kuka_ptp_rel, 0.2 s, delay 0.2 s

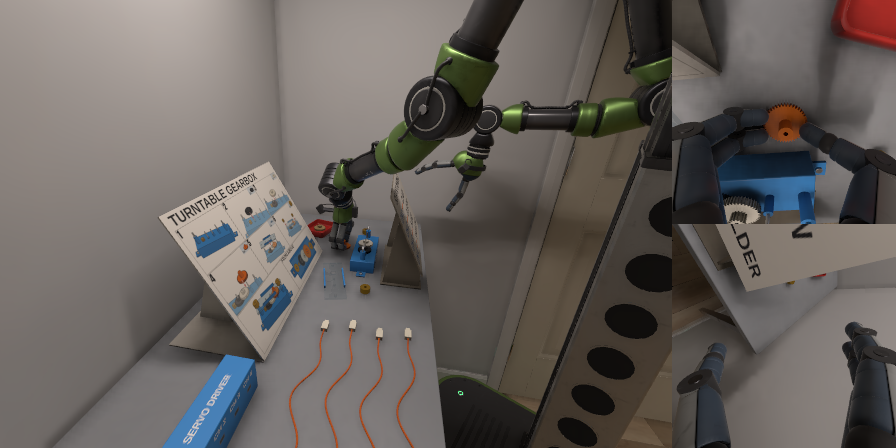R joints -15 -31 119 0 -83 0, 357 -146 172, 68 19 -71, 68 18 71, 126, tips 0 -75 146, 12 74 147, -12 74 147. L joints -8 16 47 47 -52 92, 525 92 4, 0 0 -100, 34 -94 0, 30, tips 0 24 129, 12 -23 131, -12 -23 131. Torso joints 827. Base. Camera -22 749 443, 61 -69 -39, -75 -66 1

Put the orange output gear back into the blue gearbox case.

L: PTP_REL {A1 0.48, A2 -0.52, A3 4.45, A4 -1.96, A5 -8.00, A6 -2.88}
L: GRIP(14.5)
